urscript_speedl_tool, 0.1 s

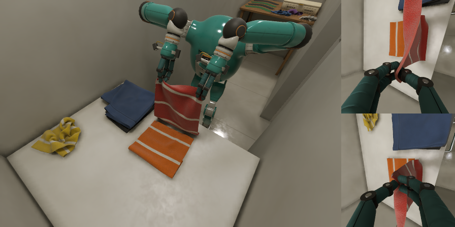R -29 414 552, -26 86 -43, 44 51 74, 0, tips 0 -8 146, 12 7 146, -12 8 146. L 127 403 440, -35 86 -37, 45 50 74, 0, tips 0 4 146, 12 -5 147, -12 -3 146. Base. Camera 1490, 2 76 65, 100 -2 0

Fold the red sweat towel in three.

speedl(in_tool([0.002, -0.016, 0.050, 0.00, 0.00, 0.00]), a=5) # right
rq_move(255) # right
set_thumb([0.000, 0.000, 0.000]) # right
set_index([0.000, 0.000, 0.000]) # right
set_middle([0.000, 0.000, 0.000]) # right
speedl(in_tool([-0.010, -0.013, 0.043, 0.00, 0.00, 0.00]), a=5) # left
rq_move(255) # left
set_thumb([0.000, 0.000, 0.000]) # left
set_index([0.000, 0.000, 0.000]) # left
set_middle([0.000, 0.000, 0.000]) # left
set_base([0.000, 0.000, 0.00])
